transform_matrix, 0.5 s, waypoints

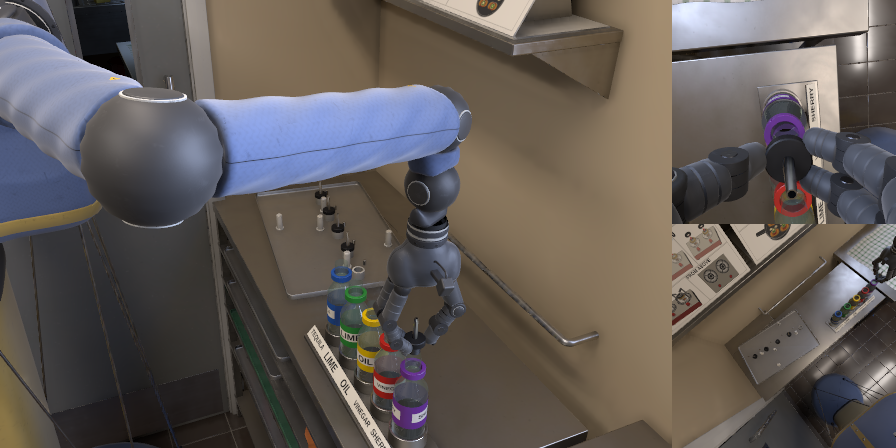R 600 -607 243, -3 -1 -100, -99 13 3, 23, tips 0 -23 176, 15 23 178, -15 23 178. Base. Camera 197 -1327 919, 30 81 -50, 94 -35 0
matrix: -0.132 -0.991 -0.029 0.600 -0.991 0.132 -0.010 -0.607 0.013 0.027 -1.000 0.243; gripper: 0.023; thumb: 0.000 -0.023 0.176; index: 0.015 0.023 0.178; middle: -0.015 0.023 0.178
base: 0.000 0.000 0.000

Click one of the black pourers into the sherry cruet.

matrix: -0.132 -0.991 -0.029 0.600 -0.991 0.133 -0.011 -0.608 0.014 0.028 -1.000 0.231; gripper: 0.009; thumb: 0.000 0.000 0.166; index: 0.015 0.002 0.170; middle: -0.015 0.003 0.171
